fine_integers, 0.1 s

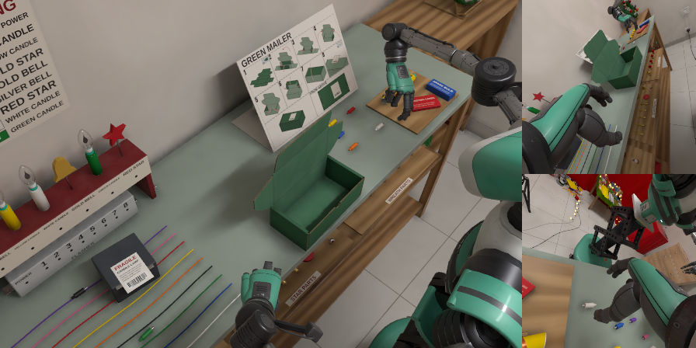R 487 -468 102, 8 12 -99, -83 56 0, 78, tips 15 0 124, 23 94 126, 6 93 125, -10 40 66, -21 39 59. L 409 292 167, 14 -23 -96, -48 84 -27, 62, tips 15 -8 124, 24 -85 126, 6 -85 125, -10 -40 66, -21 -39 60. Base. Camera 133 692 1142, 38 -52 -76, -80 -59 0
48687,-46801,10204,-14052,26621,1060,7833,1503,19,12403,2331,9366,12564,607,9338,12528,-973,4001,6609,-2141,3914,5931,40876,29201,16688,-7843,29399,-3962,6233,1501,-804,12412,2371,-8532,12551,593,-8542,12529,-994,-4030,6618,-2141,-3924,5969,0,0,0

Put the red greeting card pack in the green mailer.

48662,-46733,10249,-14052,26609,1071,7834,1509,28,12406,2326,9435,12550,585,9392,12526,-977,3994,6611,-2121,3916,5936,40839,29250,16690,-7842,29394,-3952,6235,1487,-816,12413,2365,-8541,12554,578,-8599,12528,-1028,-3988,6553,-2114,-3922,5969,1231,-4873,-578
